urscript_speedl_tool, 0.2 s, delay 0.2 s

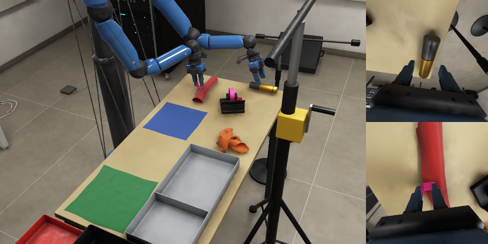R 25 1114 1823, 13 99 -6, 88 -14 -46, 27. L 367 1095 1805, 30 94 -15, 47 -1 88, 62. Base. Camera 1165, -4 60 80, 100 6 0

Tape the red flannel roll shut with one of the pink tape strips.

speedl(in_tool([0.000, 0.000, 0.000, -0.02, 0.00, 0.00]), a=5) # right
rq_move(184) # right
speedl(in_tool([0.000, 0.000, 0.000, 0.00, 0.00, 0.00]), a=5) # left
rq_move(87) # left
set_base([0.000, 0.000, 0.00])
